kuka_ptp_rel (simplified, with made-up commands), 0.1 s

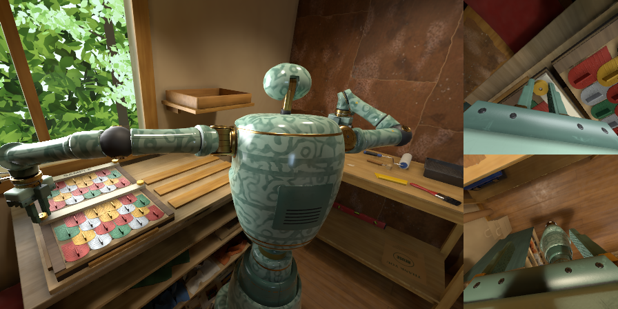R joints 154 91 -117 121 -136 149 -147, 337 -431 241, 1 1 -100, -86 -50 -1, 110. L joints 77 112 -103 40 -85 91 -29, 27 822 80, -1 -1 -100, 97 -25 -1, 26. Torso joints 288. Base. Camera -611 336 567, 90 -19 -40, -18 -98 6

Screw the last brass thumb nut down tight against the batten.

L: PTP_REL {A1 -0.36, A2 -0.16, A3 -0.07, A4 -0.14, A5 0.31, A6 -0.05, A7 -11.09}
L: GRIP(20.4)
